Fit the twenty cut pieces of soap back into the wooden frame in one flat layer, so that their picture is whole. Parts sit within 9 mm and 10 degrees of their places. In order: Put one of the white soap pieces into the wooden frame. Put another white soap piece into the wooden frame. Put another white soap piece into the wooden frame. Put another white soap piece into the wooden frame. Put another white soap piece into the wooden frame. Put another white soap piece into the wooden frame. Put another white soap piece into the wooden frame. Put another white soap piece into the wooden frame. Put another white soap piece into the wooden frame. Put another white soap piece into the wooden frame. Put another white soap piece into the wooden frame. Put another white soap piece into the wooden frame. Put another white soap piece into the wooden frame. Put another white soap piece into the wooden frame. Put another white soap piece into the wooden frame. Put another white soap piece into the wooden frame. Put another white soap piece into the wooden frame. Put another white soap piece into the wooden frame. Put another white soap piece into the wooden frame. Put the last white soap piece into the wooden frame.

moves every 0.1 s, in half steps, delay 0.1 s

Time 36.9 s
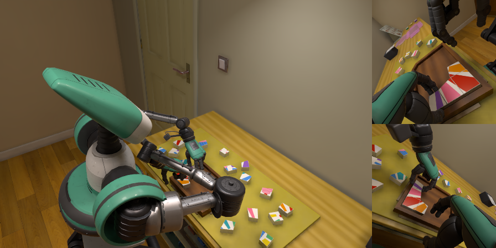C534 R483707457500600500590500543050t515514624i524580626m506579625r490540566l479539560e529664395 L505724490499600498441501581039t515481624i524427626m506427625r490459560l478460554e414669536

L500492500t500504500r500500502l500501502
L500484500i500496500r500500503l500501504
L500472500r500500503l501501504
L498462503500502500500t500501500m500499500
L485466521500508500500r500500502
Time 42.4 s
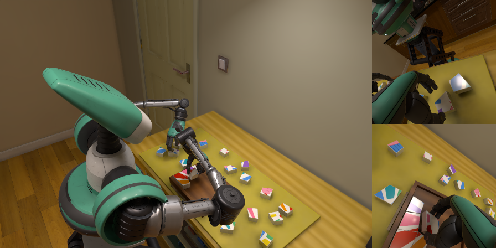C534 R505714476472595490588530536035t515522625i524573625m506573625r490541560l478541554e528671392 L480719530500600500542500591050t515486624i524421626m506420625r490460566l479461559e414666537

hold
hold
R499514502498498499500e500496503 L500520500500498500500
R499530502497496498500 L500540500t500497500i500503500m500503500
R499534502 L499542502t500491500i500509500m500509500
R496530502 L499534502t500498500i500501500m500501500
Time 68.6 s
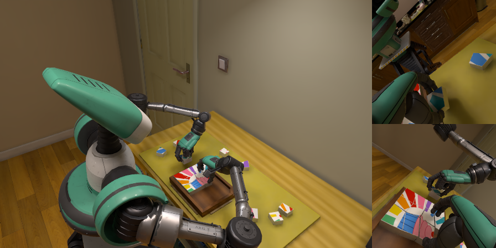C534 R517715473482597518453475585052t515513624i523580626m506581626r490541566l478539559e534670361 L496717506500600500580500560043t515482624i523424625m506424625r490459560l478459554e439661534

R554498544493508493500t501500500m500499500r500499500l501500500 L507476466497428500500e465490511
R570498556488512489500t500504499i500497499m500497499r500500499 L509486460497428500500
R580496560487516488500t499500500i500498500m500499500r500500502 L510492455500428500500
R578500559485516487500t500504500m500498500r500501500 L510498453500428500500
R575506557485516487500t500499500m501500500r500500501e486476587 L511498451498426499500
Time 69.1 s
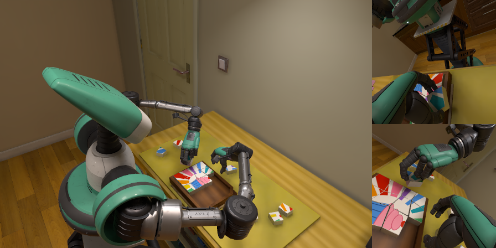C534 R535715486491599510461488591046t515517624i523578625m506578625r490540566l479539559e534665376 L498713496500600501526499597043t515482624i523424625m506424625r490459560l478459554e430659537

R570514553487514488500e478480588 L510500453498426499500
R552516540490510490500t500498500m500501500e477490570 L510500453498428499500
R530514524493508493500e483496544 L510500453500428497500
R513510509e491498519 L508500451501426498500
Re499498504 L509498450501426498500
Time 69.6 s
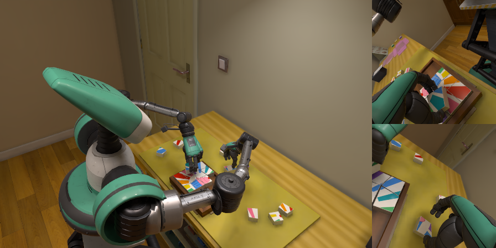C534 R548719496499600500469500595047t515516624i523577626m506578625r490540566l479539559e529662396 L501713483500600501458499591043t515482624i523424625m506424625r490459560l478459554e419658538

R501500498 L509500450498428499500
L511500451498428499500
L511500451500428500500
L511500451500428500500
L510500453501426498500e570518489
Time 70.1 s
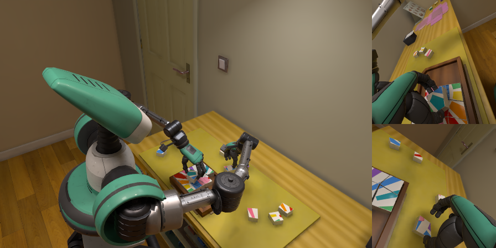C534 R548719496500600500470500595047t515516624i523577626m506578625r490540566l479539559e529661396 L504713470499600501411499545043t515482624i523424625m506424625r490459560l478459554e419658538

L511498454501426498500
L512500452501426498500
L512506452500426500500
L510508455500426500500
L509510460502430501500e607536427
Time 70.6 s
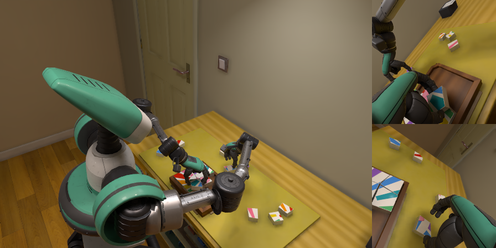C534 R549719496500600500470500595047t515516624i523577626m506578625r490540566l479539559e529661396 L508714458500600501403500477043t515482624i523424625m506424625r490459560l478459554e444666531

L506508468502446501500
L504504481502466501500
L501502491502484501500
hold
hold
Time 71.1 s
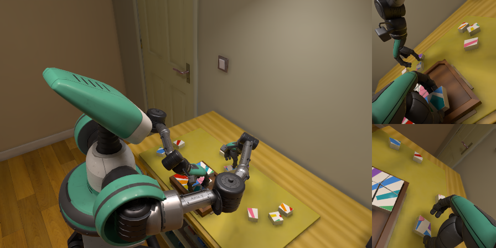C534 R549719496500600500470500595047t515516624i523577626m506578625r490540566l479539559e529661396 L509715452500600501417501445043t515482624i523424625m506424625r490459560l478459554e461673518

hold
L499516502
L498530503498500499500
L496534502
L496528502
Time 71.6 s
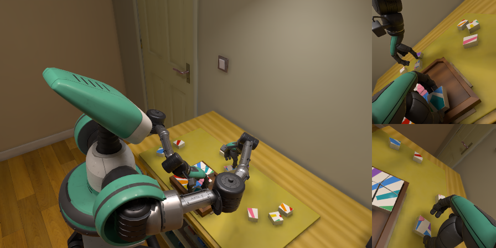C534 R549719496500600500470500595047t515516624i523577626m506578625r490540566l479539559e529661396 L509719452500600501417501445043t515482624i523424625m506424625r490459560l478459554e460675518

L494518501
L496508502m500502500
L496504502t500499500i500501500m500501500
Lt500501500i500499500m500499500
L500500500t500502500i500498500m500499500
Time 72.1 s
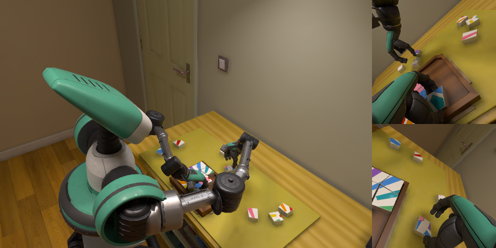C534 R549719496500600500470500595047t515516624i523577626m506578625r490540566l479539559e529661396 L508723453500600501416501445044t515482624i523423625m507423625r490459560l478459554e458676519

Lt500502500i500498500m500498500
Lt500503500i500497500m500497500
Lt500505500i500496500m500495500r500500501l500500501
L500494500t500505500r500500502l500501502
L500486500r500502503l500501504
L498470499i500499500r500501503l501502503e505484504
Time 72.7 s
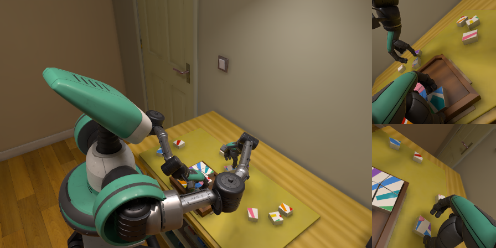C534 R548719496500600500470500595047t515516624i523577626m506578625r490540566l479539559e529661396 L508723453500600501417501445055t515488624i523418625m507418625r490459561l478460556e458676519

L499460504500502500500t500497500i500503500m500503500r500500504l501501503e504478508
L505466524500508500500t500495500i500502500m500502500e482474524
R500502500 L513482547500518500500t500493500i500502500m500502500r500499499l500499499
R499518502 L524490576499532502500t500499500r500500501l500500501
R496540502t500503500i500497500m500497500 L527496599499542502500m500501500
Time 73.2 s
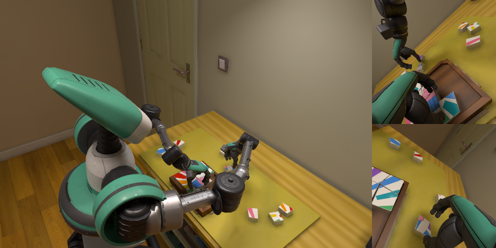C534 R549719496500600500470500595047t515516624i523577626m506578625r490540566l479539559e529661396 L510715459500600501411500454049t515483624i523420625m507419625r490460565l479461558e454671524

R499544502t500509500i500491500m500492500 L529496610498548499500
R500534500t500502500i500498500m500497500 L530496611500550497500
R498520499t500505499i500498499m500498499r500500498l500500499 L530494611500548497500m500501500
R500508500t500504499i500498499m500499499r500500497l500500497 L532492610498548499500
Rt501506500m500497500 L533492611498548499500
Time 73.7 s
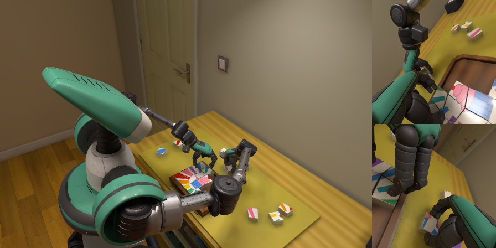C534 R548728496500600500470500595036t515521624i523573625m506573625r490540565l479539559e527666398 L518714489499600500400499496050t515485624i523420625m507421625r490460566l479461560e426661537

R500500500r500500497 L532490612501548498500
Rl500501498 L532490612501548498500
Rt500504499i500497500r500501498 L532492610501550498500
R500492500m500498499r500501498l500501498 L532494610501550498500e537500497
R500480500t500505499m500497499 L532494610500550500500
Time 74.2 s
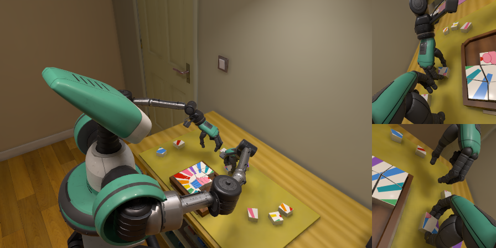C534 R548728497500600500470500595033t515523624i524572625m506572625r490540561l478540555e527666398 L526712520499600500409499541050t515485624i523420625m507421625r490460566l479461560e421658538

R501464498r500501499 L531492604501548498500
R501452498 L528494594501546498500
R491456491498508499500 L520496571501536498500
R484464481496520499500e523466462 L513496547501524498500
R470466466491536499500e527450446 L506496526503512500500
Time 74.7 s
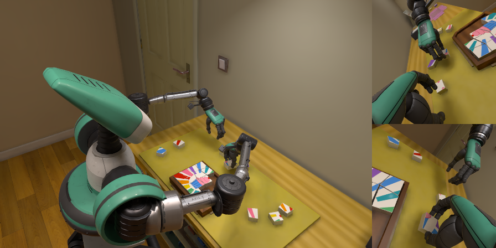C534 R547719495501600499474501597033t515523624i524571625m506571625r490541560l478541554e529662395 L533711543500600499431501573050t515485624i523420625m507421625r490460566l479461560e441660534

R460466453487552501500e526436437
R452476443486560502500e518432444
R449490441486562505500
R449496441486564505500
R449500438485564507500
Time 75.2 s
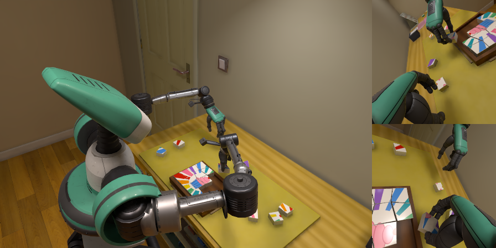C534 R536713481497599488524512596033t515523624i524571625m506571625r490541560l478541554e535646380 L534710546500600500434500575050t515485624i523420625m507421625r490460566l479461560e445659532

R450500439487564508500
R450500439486564509500
R452502440487564511500e499480492
R455504443489562512500e500486490
R464506454490548510500e500494493
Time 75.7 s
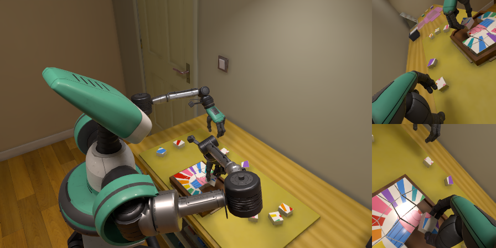C534 R523713464481597484572525565033t515523624i524571625m506571625r490542560l478541554e535639374 L534711546500600500434500575050t515485624i523420625m507421625r490460566l479461560e445659532

R477502471494532508500e500496497
R488500486496518505500e500500500
Re499500504
hold
hold
